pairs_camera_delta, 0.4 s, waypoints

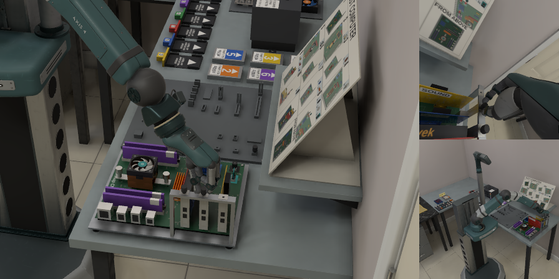R -12 98 1346, 5 83 56, 80 30 -52, 0, tips 9 38 125, 21 57 126, 6 45 69. Base. Camera 1040, 2 -80 -60

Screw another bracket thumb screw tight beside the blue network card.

position x=+0 y=+0 z=+0 rotation rx=+0.1 ry=+0.0 rz=-0.1 thumb thumb_x=+10 thumb_y=+11 thumb_z=-4 index index_x=-3 index_y=-10 index_z=-4 middle middle_x=+0 middle_y=+0 middle_z=-1 | base forward=+0 left=+0 turn_left=+0.0
